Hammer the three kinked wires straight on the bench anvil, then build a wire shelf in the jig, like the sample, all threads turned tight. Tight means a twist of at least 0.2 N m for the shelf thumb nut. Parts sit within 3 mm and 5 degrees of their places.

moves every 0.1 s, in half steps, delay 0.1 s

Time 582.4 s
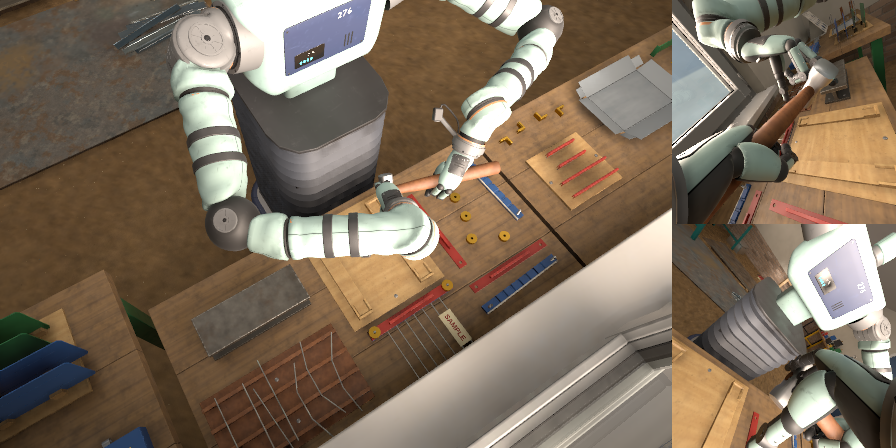C565 R522702353512597521476483595061t512490603i518590604m505537562e454667329 L547711368474597504521502598000t529445586i516465555m505466554e607674449

Ri492498500 L462486524519476518500
Ri490498500 L462488524519476518500i502494492
Ri488496500 L461488522520476517500m500500498
Ri486493501 L459486524520476517500
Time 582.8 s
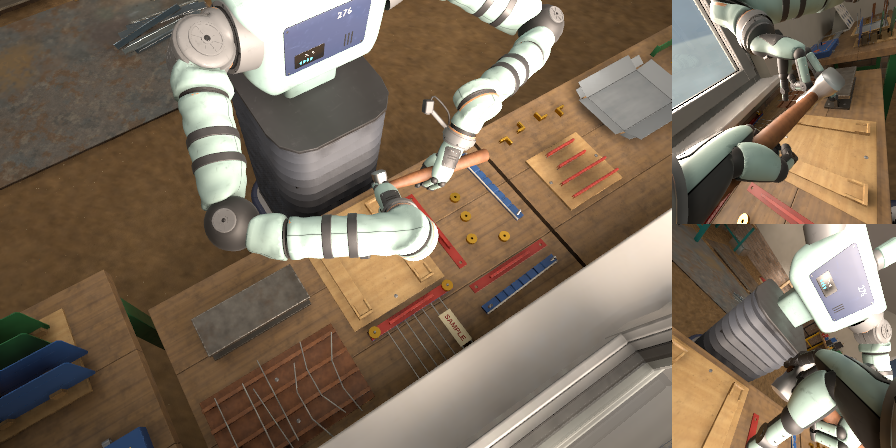C565 R522702353512597521474482595063t512490603i522594602m505537562e454666328 L542709373461592510506491599000t529445586i516466555m504466554e607674450

Ri484491502 L456486523520476517500i502495492
Ri483489502 L455488522520478517500
Ri482488502 L455488522522480515500m501500498
Ri481487502 L454486523522480515500i502495491
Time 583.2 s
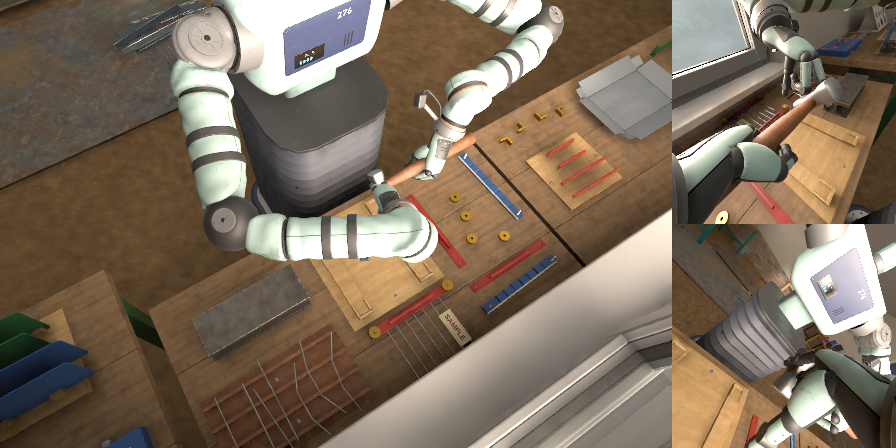C565 R521702353512597522472482594063t512490603i523594602m505537562e454666328 L535708378446583514488477597000t529445586i517466556m504466554e607674450

L452486522521482514500
Ri480489500 L454488520521484514500i502495491e489510470
Ri480489499 L454488520522484515500
Ri479492498 L452490522522484515500
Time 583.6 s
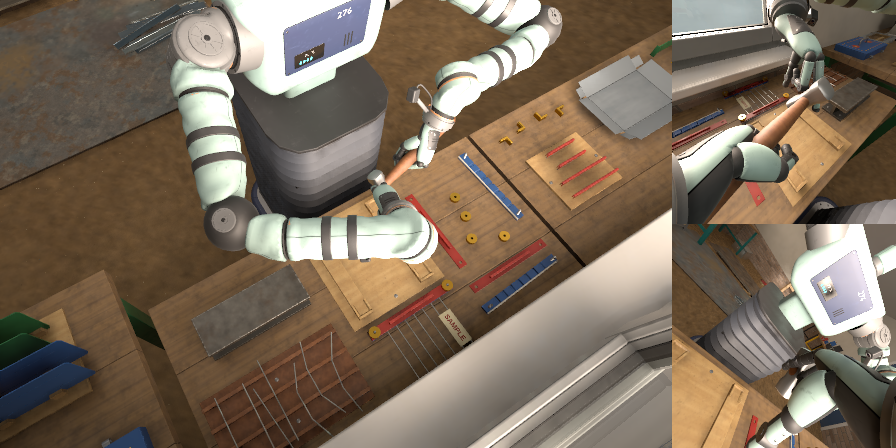C565 R521702352512597523472481594059t512490603i521586605m505537562e454666328 L528706384432572513474460588000t530446586i518466556m505466554e606676450

Ri479494498 L452490522521488514500i501495491
Ri482495498m500500501 L457490521519490512500t499496497i501495491
Ri486495498 L458490519516492512500e486512472
Rm500501502 L464492517514498509500i501495491e474538483
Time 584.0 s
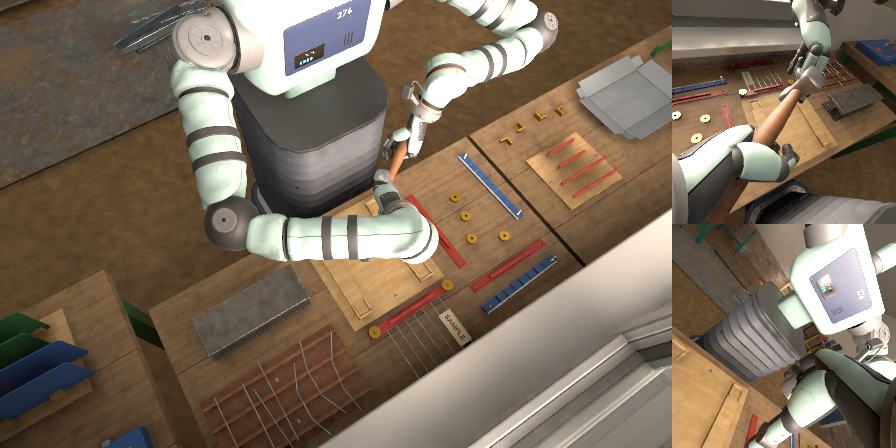C565 R522702353512597522474482595055t512490603i509578606m505536561e454667329 L520704390419558507464442573000t531446586i519465555m505466555e604679449

L474494513510502505500t499495497i500495491m500499496e464560493
Ri490498498m500501501 L481496509504506502500e471544494
Ri491497498
Rm500500499 Li499495490m499499495
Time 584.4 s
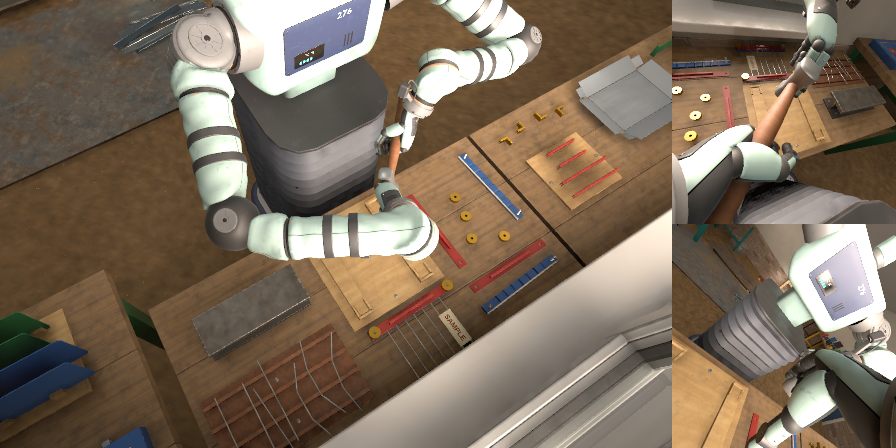C565 R522702354512597521475482595056t513490603i509580605m505537563e454667329 L517703392416554505463435566000t531446585i519465556m505466556e600687451

Ri492497499 Lm499499494
Ri493497499 Lt498495498
Ri494496499
Li499495489m499499493
Ri495496500
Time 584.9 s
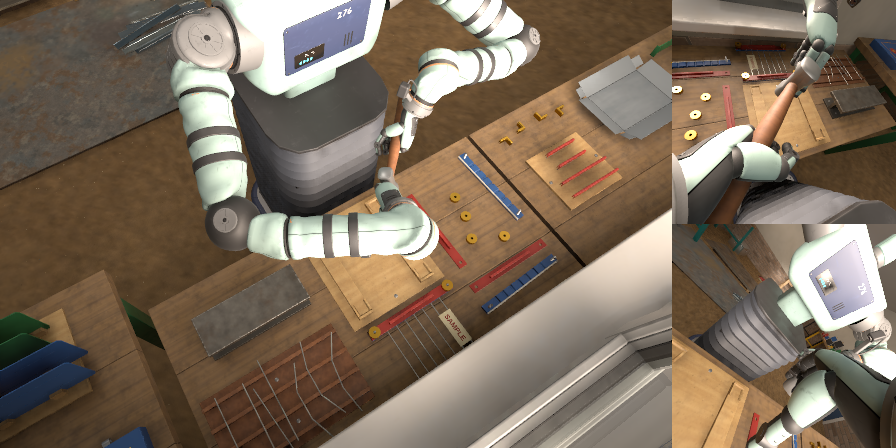C565 R522702353512597521475483595056t513490603i509581605m505537562e454667329 L517703392416554505463435566000t531446586i518465556m505466556e600687451

R504498502499506501500
R509498498494510503500i496495500 Lt498494497i499495489m499499492
R515498487487518506500i497495500e511504503
R522500477481530512500i497494501e515510508
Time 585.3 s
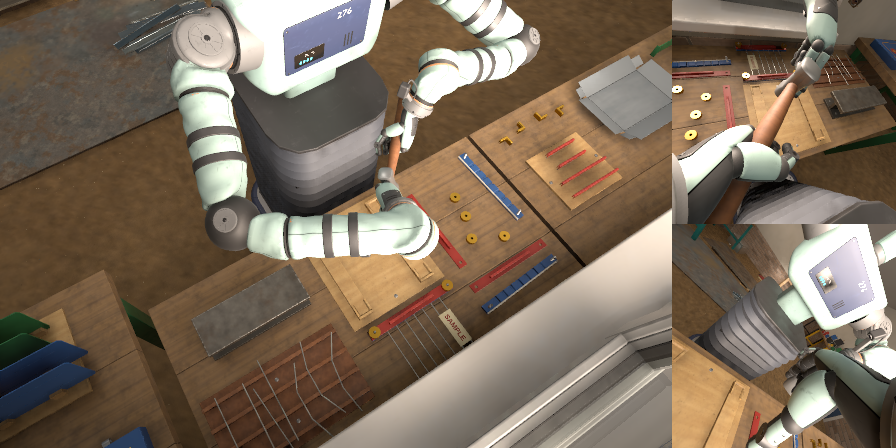C565 R523702353511598517478485597058t513490603i511583605m505537562e455667329 L517703391416553505462435566000t531446586i518465556m504466556e600687451

R530500465475542514500i496491502e518512511 Lt498494496
R536496454469556517500i494489501e521514511 Li498496488m500498491
R540494442468572518500i495495500e522516512 Lm500498491
R537492434468584518500i501509498e521518514 L497496500497512497500t498496497i500495490
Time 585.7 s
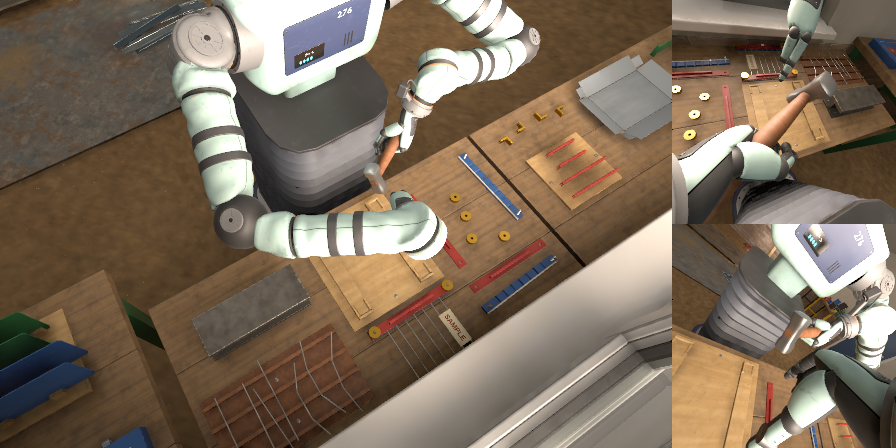C565 R528703345503600499506501600055t513490603i510577606m505537562e458669330 L516703392416554506464435567000t530444585i516465554m504466553e599688450

R536486424469598517500i503512498e523520517
R532484414472614514500i503510498e525524518
R527484408477626510500e526526522 Lt499497498m501498495
R516486404483636505500e527526524 L499496501496500498500i501495490
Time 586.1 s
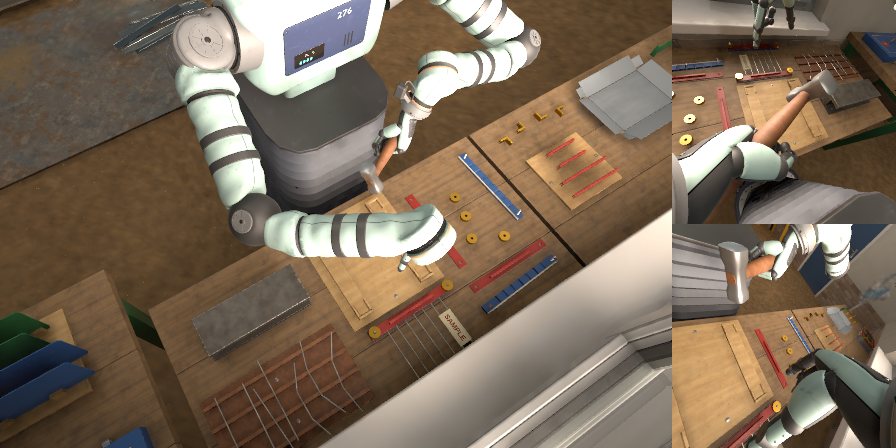C565 R536700325478596484576527559060t513490603i512588604m505537562e464674335 L516703392417554510466436569000t529443584i516465554m504466553e599687449

R503488400487644501500e526526525 Lt499498498
R491494398492650494500e526526525
R477504400495654491500e524528529 Lt498498499i501495491m502498496
R461514403495654488500e524526529 Li502495491
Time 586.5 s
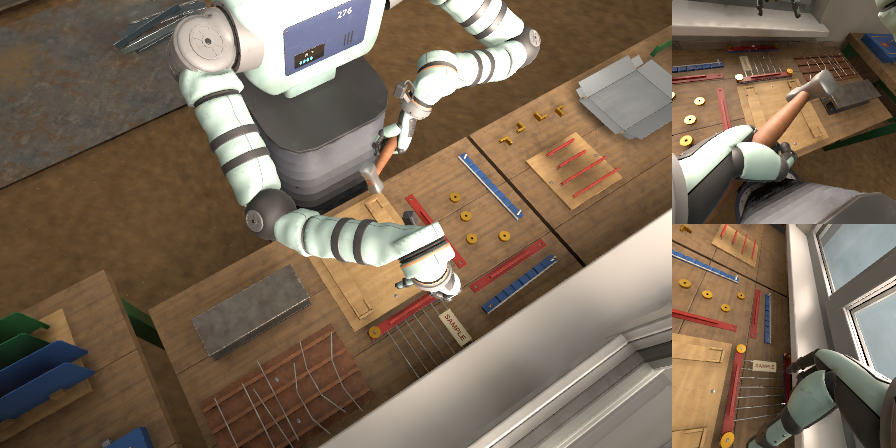C565 R537699306471596504591529471060t513490603i512589604m505537562e468678339 L516703392417555510466436569000t530444584i516465554m504466553e599687449

R446524411494650487500e521526529 L499496501499498501500
R434532422491644487500e520524531 Lt499499499
R425538436486636491500e518522529 Li502495491m501498496
R419540449483624494500e516520526 L499496501499500499500t499499499
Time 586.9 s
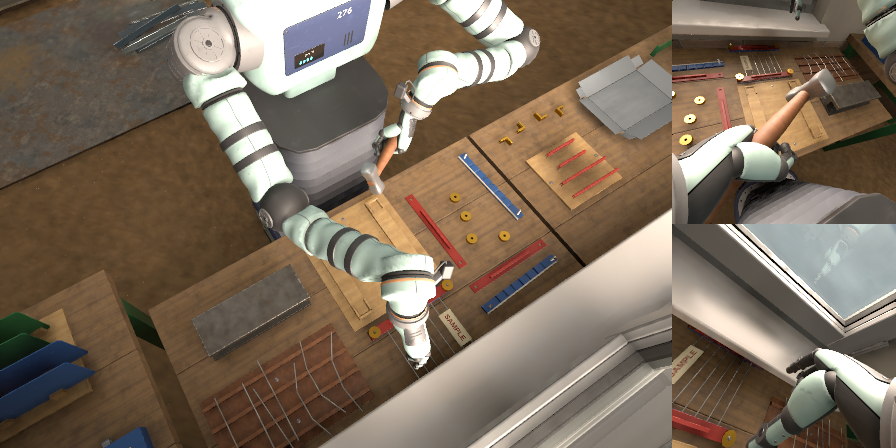C565 R527704286498597523514523404060t513490603i513589604m505537562e473684345 L516703392417554509466436569000t529444585i517466554m505466553e599687449

R418540463480612496500e514518525 Lm501498497
R422538476479598500500e513516523 Lt499499500
R427534488478584506500e512512519
R437528496480568508500e509510516
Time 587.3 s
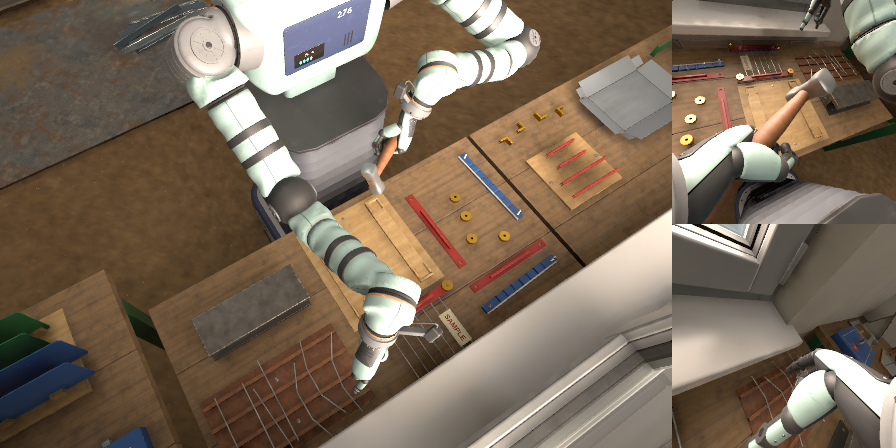C565 R511714277515599504436513424060t513490603i513589604m505537562e476688351 L516703392417555509466436569000t530445585i517466554m505466553e599687449

R448522499481552506500e509506513 Li502494492m501499497
R460516501486538505500
R476508503491524505500
R487502504496512504500 Li501494492
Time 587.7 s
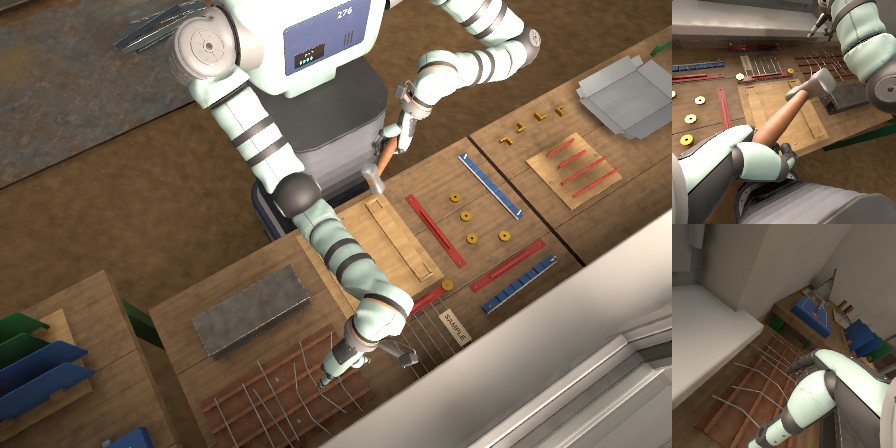C565 R500719275509599486410502456060t513490603i513589604m505537562e478690355 L516703392417555509466436569000t530445585i518465554m505466553e599687449

Lt499498500m500499497
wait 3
Lm500499498
R498496504
hold
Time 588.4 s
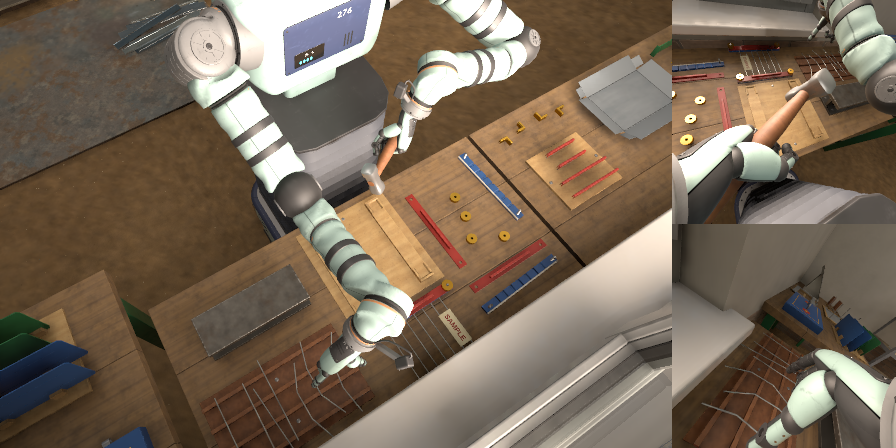C565 R498720275506599484408500461060t513490603i513589604m505537562e478690355 L516703392417555509466436569000t530445586i517465554m505466553e599687449

hold
R499496501 Lt498498498
Lm500500498
hold
Li501494492
R497502503t500507501i500492501
R497524503t500511498i500486493
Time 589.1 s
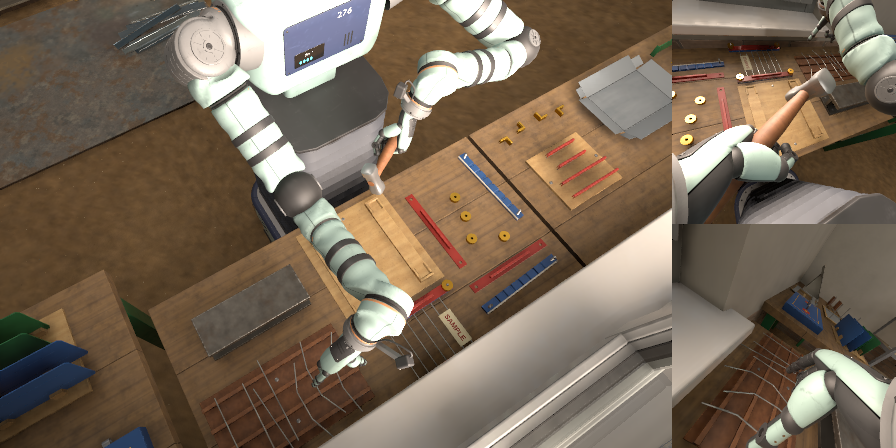C565 R498720276506599484408500460057t513492604i513587604m505537562e478690355 L516703392417555509466436569000t529445585i517465554m504466554e599687449

R499544501t500513493i500484489
R499558501t500512488i500489488 Lm501500498
R497566503t500510489i501490493
R497566503t501511493i501490497
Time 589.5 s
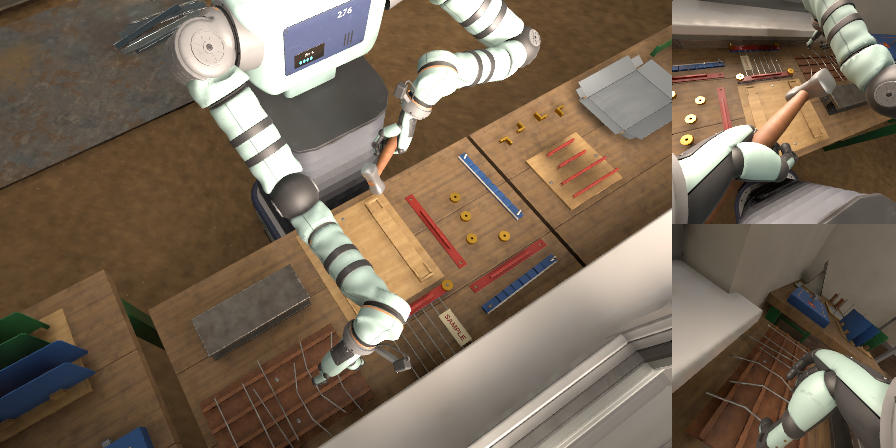C565 R498733276506599484408499461031t513508594i513568592m505537562e476692355 L516703392417555509466436569000t529445585i517465554m505466554e599687449

R497562503t501510496i501490499
R499552501t501508499i502488500
R497538500t501510499i501495500
R497516503i501495500
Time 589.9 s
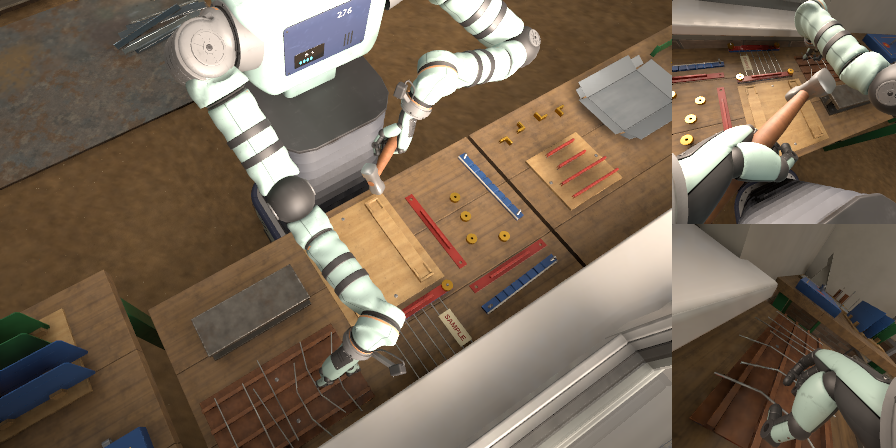C565 R498745275506599484408499461016t514518591i515556592m505537562e474692353 L516703392417555509466436569000t529445585i517465554m505466554e599687449

Rt501506500 Lt499499500m500501499
Rt500499500i500497499
R499496501t499495500i499499500
Rt500501500
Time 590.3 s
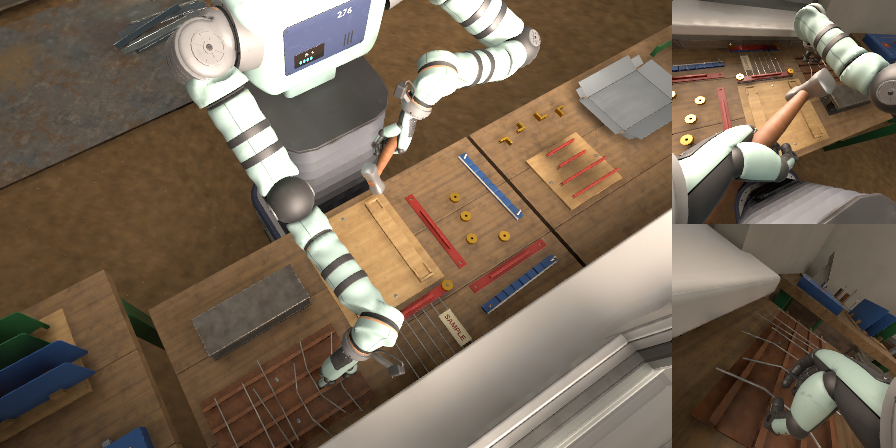C565 R498746276506599484408500461008t515524591i515552591m505537562e474691353 L516703392417555509466436569000t530445586i517465555m505466554e599687449

hold
R497496503
Rt500502498i501496498
R497498503t500502500i500499500
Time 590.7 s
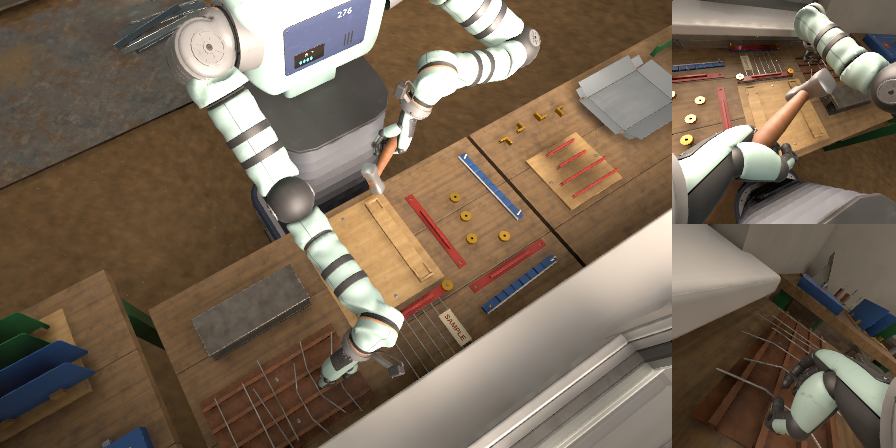C565 R498747275506599484408500461006t515525590i515552591m505537562e474691353 L516703392417555509466436569000t530445586i517465555m505466554e599687449

R500504503t500504498i501496498m500500499 Lt499499499m500500498
R500508503t500500501i500502501m500500499
R497510503t500500501m500500501
R497508503501498499500t500499501m500500501 Lt499498499
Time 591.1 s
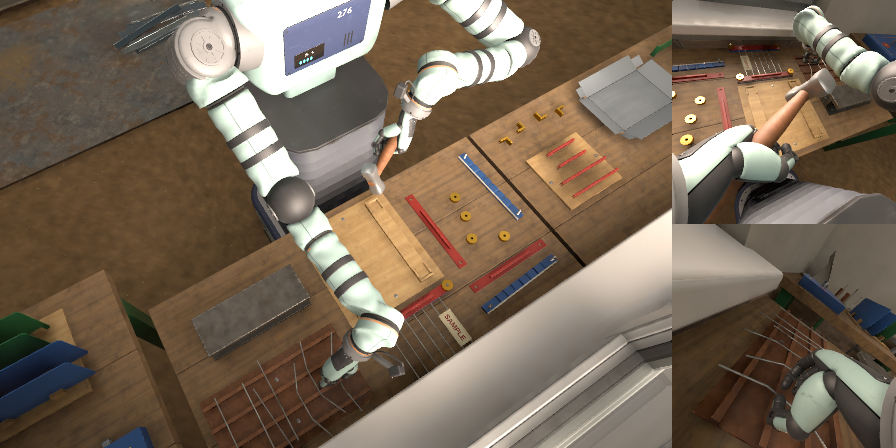C565 R498748275506599484408499460004t515527590i515551591m505537561e474691352 L516703392417555509466436569000t530446585i517465555m504466554e599687449

hold
Lm500499499
Rt500499501
hold
Rt500503501i500497501
Rt500504500i500496500
